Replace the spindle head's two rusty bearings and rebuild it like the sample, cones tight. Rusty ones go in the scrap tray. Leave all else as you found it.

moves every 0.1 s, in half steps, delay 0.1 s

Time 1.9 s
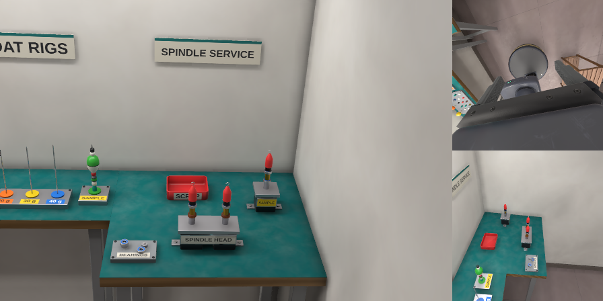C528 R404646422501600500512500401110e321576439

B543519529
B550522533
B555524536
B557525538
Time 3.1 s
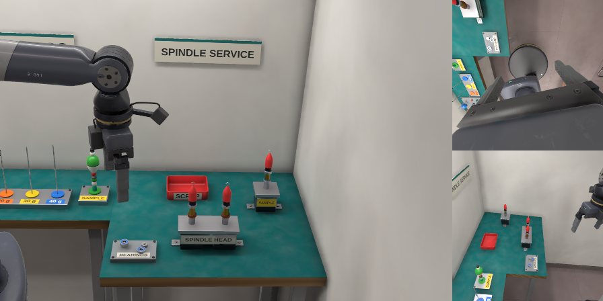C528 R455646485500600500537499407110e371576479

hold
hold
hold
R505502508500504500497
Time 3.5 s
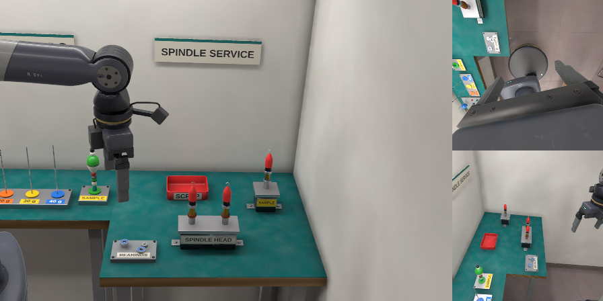C528 R455646484501600500537500407110e372576480

R510504518500510500489
R520506536500518500500
R529508553500526500489
R536510567500532500500
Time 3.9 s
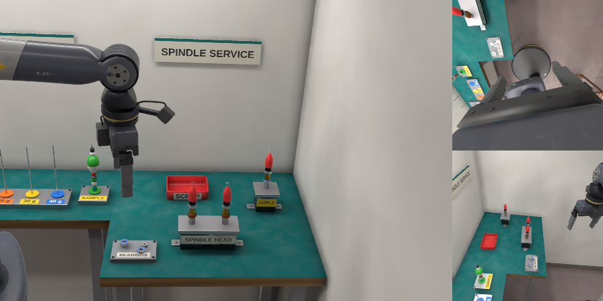C528 R458647490501600500527500404095e375576480

R539512571500534500488
R540512572500536500500
R539512573500536500488
R539512573503536499500
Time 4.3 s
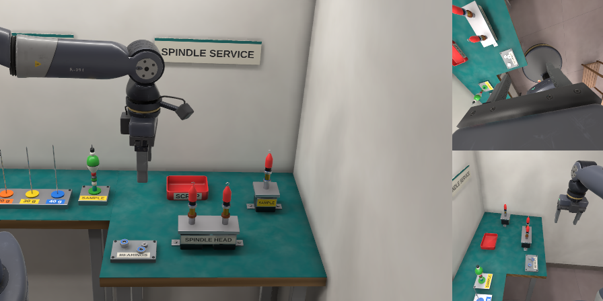C528 R467650506500600499501499400074e386577483

R540512572503536499487
R540512572500536500500
R540512572500534500488
R537512570501534498500
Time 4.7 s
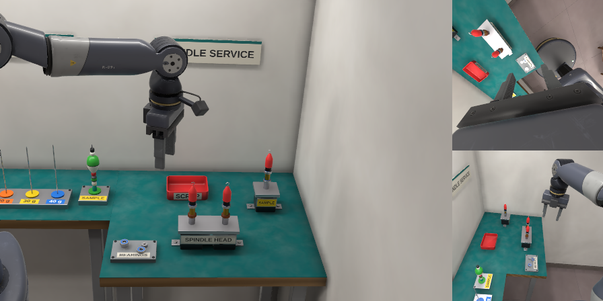C528 R476652522500600499474499403052e399580489

R533512565501536498488
R527512552500536500500
R522516537500536500500
R520536533501534498500
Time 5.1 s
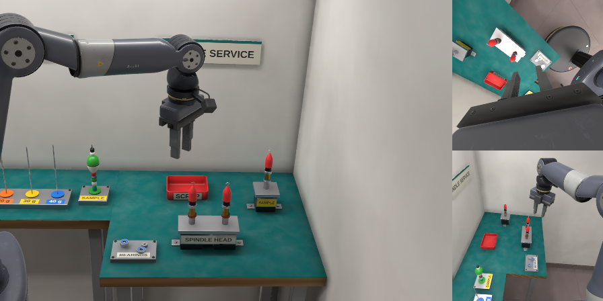C528 R483655536499600499449499414036e409584497

R520556536501532498500
R512556526502528501500
R504544509502520501500
R500528500501512498500
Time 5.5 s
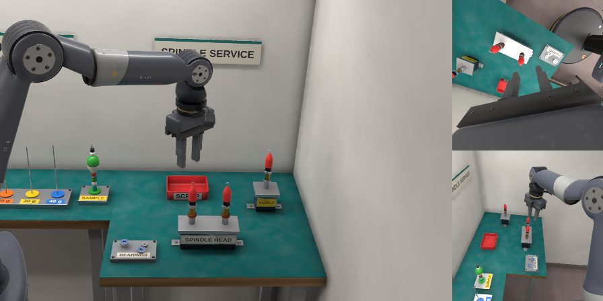C528 R487666542499600500431499428036e415588502

R498516499
R498506499
R499502497
hold
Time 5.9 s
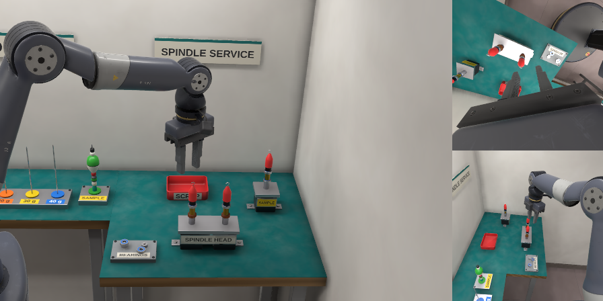C528 R487670542500600500428500430036e416589503

hold
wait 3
R498496496
hold
hold
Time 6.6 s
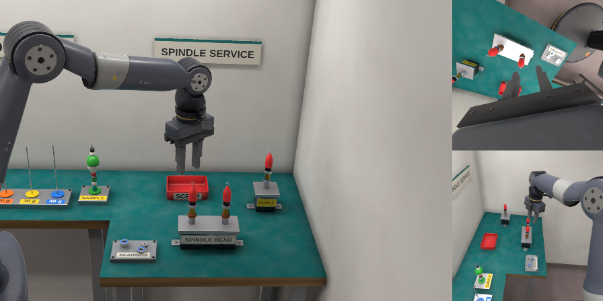C528 R487669542500600500428500430036e416589503

hold
R503506507
R510518513500500500497
R513538517
R513556517
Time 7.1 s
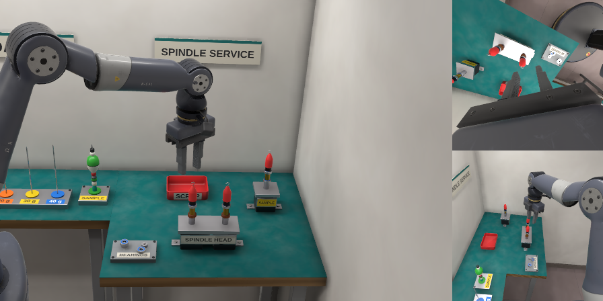C528 R488671544500600500428500430035e418590504

R505566510
R499566502
R497558498
R499544497
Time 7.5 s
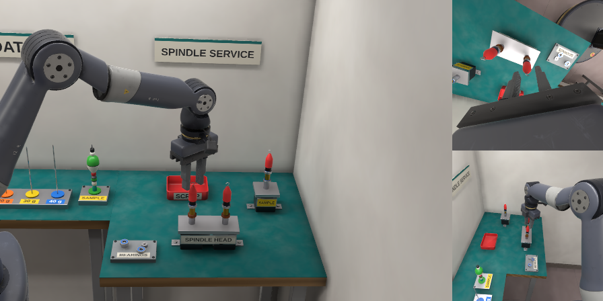C528 R490685546500600500428499430033e423594508

R499528497
R498514499
R498504499
hold
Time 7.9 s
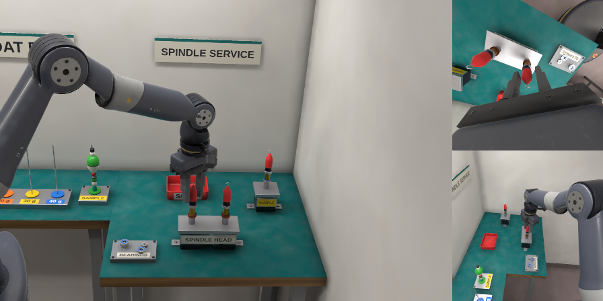C528 R490692546500600500428500430033e425596509

hold
R499498497500500500467
hold
hold
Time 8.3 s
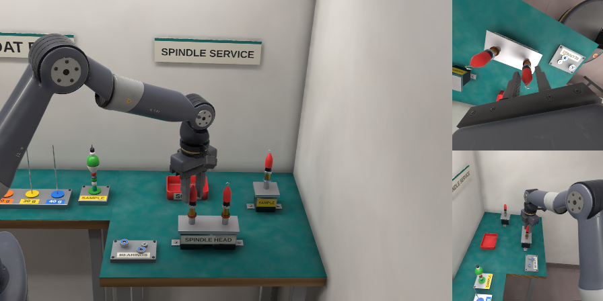C528 R490693546500600500428500430028e425596509

R498498499
hold
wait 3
R497496498500458500500
R498494496500416500500
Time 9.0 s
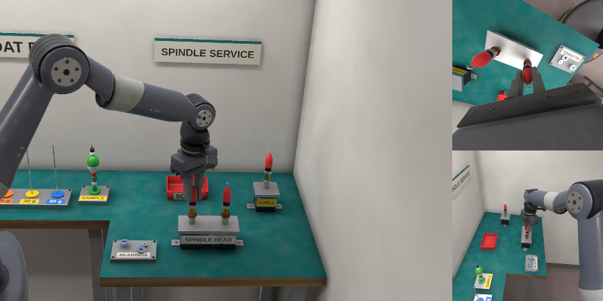C528 R490693546500600500428500430019e425596509

R499494497502398501500
R499492497502396501500
R498492496502396501500
R498492496502396501500
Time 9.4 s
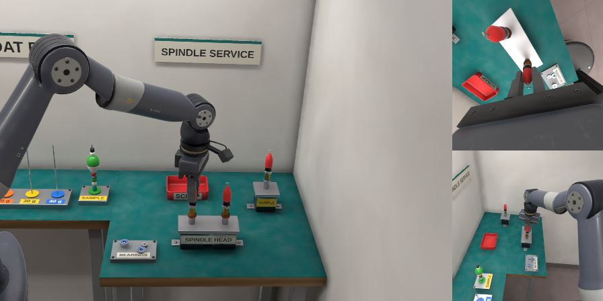C528 R490693546500600500489500401019e425596509

R498492496502398501500
R498492496502396501500
R498492496502398501500
R499492497502398501500
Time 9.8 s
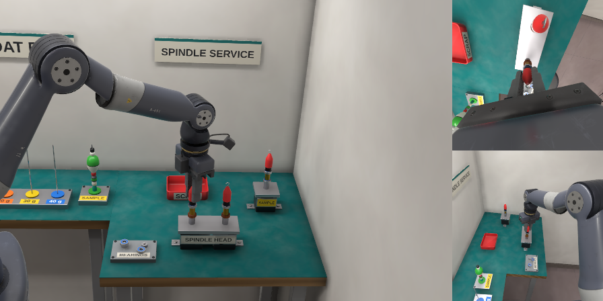C528 R490693547500600500569500428019e425596509

R499492497502396501500
R499492497502398501500
R499492497502398501500
R499492497502396501500
